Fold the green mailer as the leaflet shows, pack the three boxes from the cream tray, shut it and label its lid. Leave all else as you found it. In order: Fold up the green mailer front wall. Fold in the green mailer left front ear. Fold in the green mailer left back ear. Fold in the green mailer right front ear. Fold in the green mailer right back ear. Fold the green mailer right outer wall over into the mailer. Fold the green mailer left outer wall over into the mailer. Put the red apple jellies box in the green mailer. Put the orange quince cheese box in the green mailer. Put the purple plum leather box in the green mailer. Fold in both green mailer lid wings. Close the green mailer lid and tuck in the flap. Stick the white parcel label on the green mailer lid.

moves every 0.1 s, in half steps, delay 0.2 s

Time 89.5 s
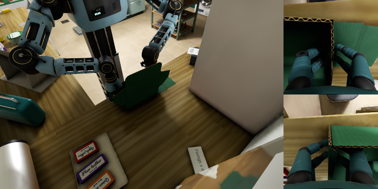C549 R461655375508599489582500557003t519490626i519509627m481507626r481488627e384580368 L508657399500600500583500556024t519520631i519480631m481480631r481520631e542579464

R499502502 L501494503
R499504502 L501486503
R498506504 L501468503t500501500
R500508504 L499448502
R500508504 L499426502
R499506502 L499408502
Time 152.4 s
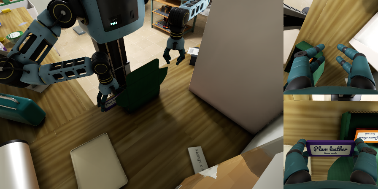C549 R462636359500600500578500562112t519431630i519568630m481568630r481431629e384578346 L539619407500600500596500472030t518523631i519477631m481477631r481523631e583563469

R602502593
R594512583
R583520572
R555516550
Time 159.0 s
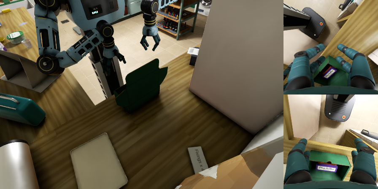C549 R456632417500600500564500576112t519434631i519566631m481566631r481434631e391600384 L510619443500600500596500471030t518523631i519477631m481477631r481523631e555563504

hold
hold
hold
hold
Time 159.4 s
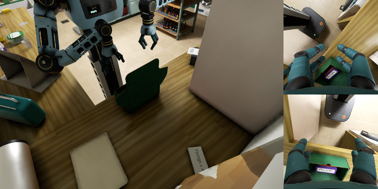C549 R454632420500600500564500577112t519434631i519566631m481566631r481434631e388600388 L508619446500600500596500471030t518523631i519477631m481477631r481523631e552563508

hold
hold
hold
hold
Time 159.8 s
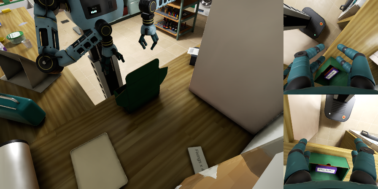C549 R453632421500600500564500577112t519434631i519566631m481566631r481434631e388600388 L507619446500600500596500471030t518523631i519477631m481477631r481523631e552563508

hold
hold
hold
R492490482500488500500t500502500i500498500m500499500r500501500 L499488471500516500500
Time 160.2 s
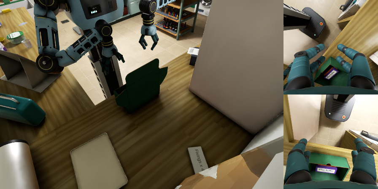C549 R454632420500600500564500577112t519434631i519566631m481566631r481434631e388600388 L508619446500600500596500471030t518523631i519477631m481477631r481523631e552563508

R491480459500476500500t500507502i500489503m500490503r500511503e483464467 L501476440500532500500
R487472441500466500500t500504500i500496500m500496500r500505500e475444451 L504466411500544500500
R488470435500464500500t500506502i500491503m500490503r500510503e472434448 L506462401500550500500
R487470436500462500500t500517503i500475503m500474503r500525503e470436456 L509462398498550499500
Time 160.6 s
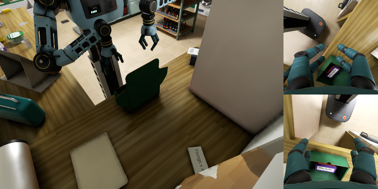C549 R453631418500600500560500580111t519436632i519563632m481564632r481437632e387598386 L508618443500600500594500465030t518523631i519477631m481477631r481523631e552563504

R488470439500462500500t500503499i500499499m500499499r500501499e472438463 L515462400498550499500
R490470440500462500500i500505497m500505497e473446472 L520462402497550501500
R492470439500462500500t500496497i500509496m500509496r500492496 L526462403497548501500i500499500m500499500r500501500
R495470438500462500500t500502499i500502498m500502498r500498498 L538460401497538501500
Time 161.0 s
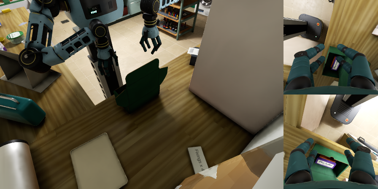C549 R451626407500600500542500591082t519449634i519547635m481547635r481453635e382588379 L510612426500600501580501440030t518523631i519477631m481477631r481523631e550561490

R497470438500464500500t500504500i500498499m500498499r500502499 L550462397498526499500t500501500i500498500m500498500r500502500
R499472439500464500500t500505500i500496500m500497500r500504500 L563460394
R501472440498464499500t500505500i500496500m500496500r500504500 L566462395t500501500
R500472442498462499500t500504500i500496500m500496500r500504500 L556468419496502498500
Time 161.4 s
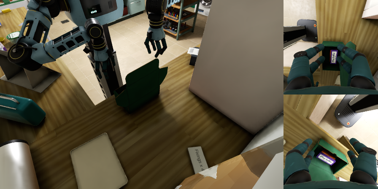C549 R450621396500600500519499598091t519447631i519554631m481554631r481447631e378581376 L516605407499600501564502423032t518524631i519476631m481476631r481524631e546558479

R502470442498462499500t500505500i500496500m500496500r500504500 L539478447
R504470443499462502500t500505500i500496500m500496500r500504500 L521488474
R505472444499462502500t500505500i500496500m500496500r500504500
R510472444498462499500t500505500i500496500m500496500r500504500
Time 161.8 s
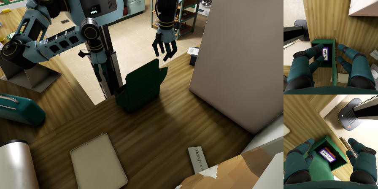C549 R450616385501600500498500600081t519453631i519550631m481550631r481451631e376576374 L525601394499600501562501422033t518524631i519475631m481475631r481525631e541554469

R510472444498462499500t500505500i500490500m500491500r500504500
R512472444498462499500t500505500i500496500m500496500r500504500
R511472446500462500500t500505500i500496500m500491500r500505500
R515474448500462500500t500504500i500496500m500496500r500505500
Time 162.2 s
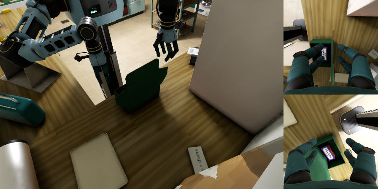C549 R451612377500600500479500598070t519458631i519545631m481545631r481455631e376573373 L525600393499600500562500422033t518524631i519475631m481475631r481525631e541554468

R517474448498464499500t500505500m500496500r500510500
R525476450498468499500t500504500i500496500m500495500r500505500e531478489
R532476453498474499500t500505500i500496500r500505500e536470486
R538476453498480499500t500504500i500495500m500495500r500505500
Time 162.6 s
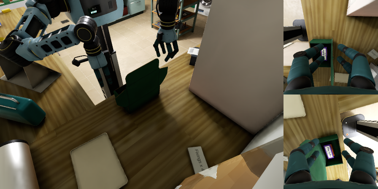C549 R454608367500600501457499590058t519465631i519539631m481539631r481463631e379571371 L525600393500600500562500422033t518524631i519475631m481475631r481525631e541554468

R543476453498482499500t500505500i500490500m500495500
R546478452498484499500t500504500i500495500m500495500r500505500
R548478450498484499500t500505500i500495500m500495500r500505500
R550478451498484499500t500504500i500494500m500494500r500505500
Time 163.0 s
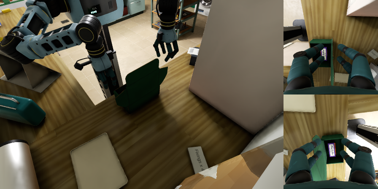C549 R460604358500600501446499584046t519470631i519533632m481533632r481467631e385566369 L525600393500600500562500422033t518524631i519475631m481475631r481525631e541554468

R550480456498486499500m500494500r500505500
R536484469498490499500t500504499i500494499m500494499r500506499
Rt500510497i500485496m500485496r500515496
Rt500499500i500499500m500499500r500501500
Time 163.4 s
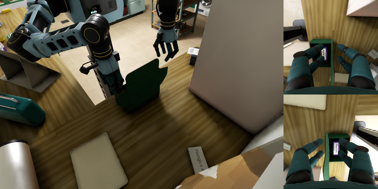C549 R468601350500600501439499579036t519475631i519527632m481527632r481473631e395564369 L525600393500600500562500422033t518524631i519475631m481475631r481525631e541554468

R499498502t500497501 L498498504
hold
hold
Rr500499500
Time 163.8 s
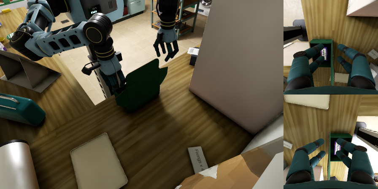C549 R470600349500600500438500578031t519476631i519523631m481523631r481477631e398563369 L525600393500600500562500422033t518524631i519475631m481475631r481525631e541554468

hold
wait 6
R506528502498500499500t500502499i500496499m500496499r500503499 L500530496499500497500t500497499i500503499m500504499r500497499
R510558502496500498500t500507498i500489497m500489497r500510497 L498560488497500497500t500493498i500510497m500511497r500490497
R512580503t500505500i500495500m500496500r500505500 L497582486497502497500t500496500i500504500m500505500r500496500
